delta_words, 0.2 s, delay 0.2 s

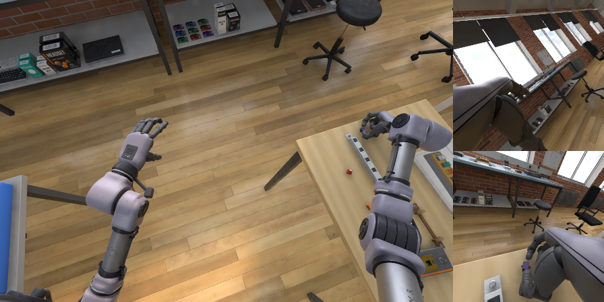R 527 677 353, -30 95 8, 40 5 91, 10, tips 15 28 108, 22 61 110, 5 43 74, -11 40 66, -27 38 59. L -212 575 260, 22 77 59, -20 63 -75, 96, tips 15 12 123, 26 -105 124, 5 -106 125, -16 -106 122, -40 -102 103. Base. Camera 683, 0 93 36, 100 0 0

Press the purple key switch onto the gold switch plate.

R down 2 close 9t500506500i499491500m500500500r500500500l500500500 L right 0i500500500m500500500
